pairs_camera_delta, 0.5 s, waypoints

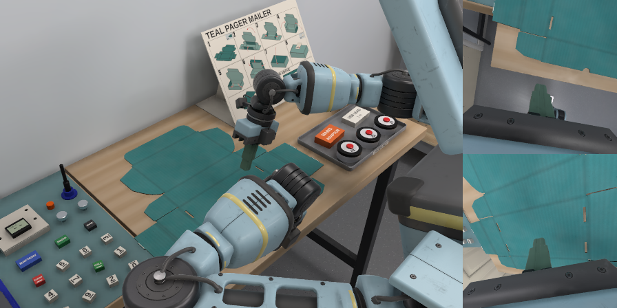R 36 27 1173, -25 88 40, 68 -14 72, 0. L 67 194 958, -19 64 75, 72 -42 55, 0. Base. Camera 824, 1 -79 -62

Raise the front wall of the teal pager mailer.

R: position x=-4 y=+44 z=+30 | L: position x=+0 y=+0 z=+0 grip=+1
